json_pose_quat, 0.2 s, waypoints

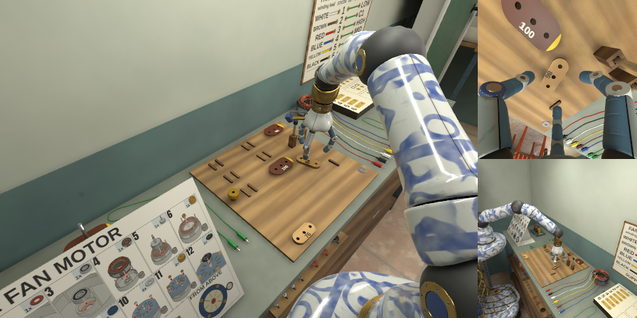R 411 -485 69, 0 1 -100, 6 -100 -1, 80, tips 0 -49 147, 41 24 147, -41 23 147. Base. Camera 201 234 632, 44 -62 -65, -81 -58 0
{"arm": {"position": [0.411, -0.485, 0.069], "rotation": [0.004, -1.000, -0.029, 0.000], "gripper": 0.080, "thumb": [0.000, -0.049, 0.147], "index": [0.041, 0.024, 0.147], "middle": [-0.041, 0.023, 0.147]}, "base": [0.000, 0.000, 0.000]}

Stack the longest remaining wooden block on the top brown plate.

{"arm": {"position": [0.411, -0.484, 0.062], "rotation": [0.001, -1.000, -0.031, -0.001], "index": [0.041, 0.023, 0.147], "middle": [-0.042, 0.024, 0.147]}}
